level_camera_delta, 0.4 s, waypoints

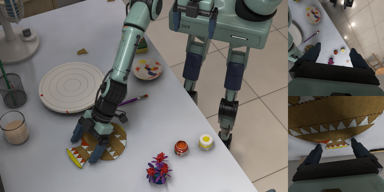R -229 1142 789, -48 79 -38, 63 0 -78, 94. L 121 835 996, 0 100 0, 94 0 -35, 94. Camera 1910, -2 75 66, 100 3 0

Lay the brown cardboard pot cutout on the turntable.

R500500500500500500463 L500500500
